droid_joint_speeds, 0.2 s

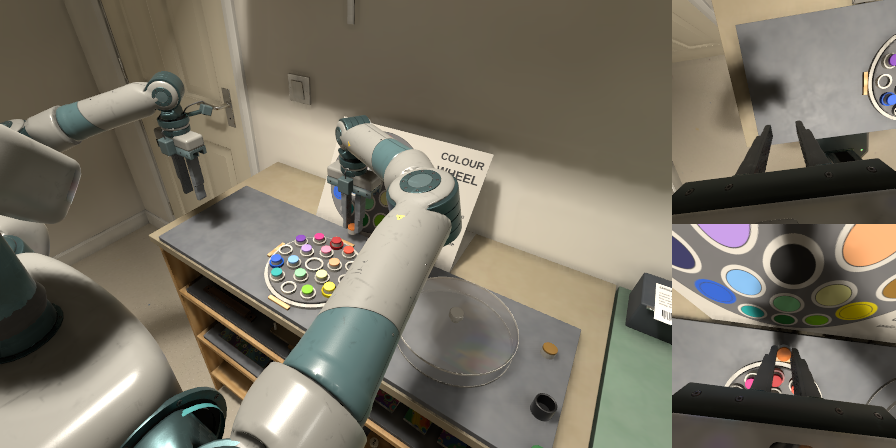R joints 99 0 -101 58 -76 85 -122, 711 62 63, 0 0 -100, -2 -100 0, 25. L joints 99 69 -81 113 100 -105 45, 507 425 146, 0 0 -100, 0 -100 0, 44. Torso joints 618. Base. Camera 54 -364 664, 64 47 -61, 58 -81 -1

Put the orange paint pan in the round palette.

[0.22, 0.46, -0.01, 1.03, 0.05, -0.06, 0.85, 1.00, 0.00, 0.00, 0.00, 0.00, 0.00, 0.00, 0.00, 0.66, 0.002, 0.000, 0.000, 0.00]
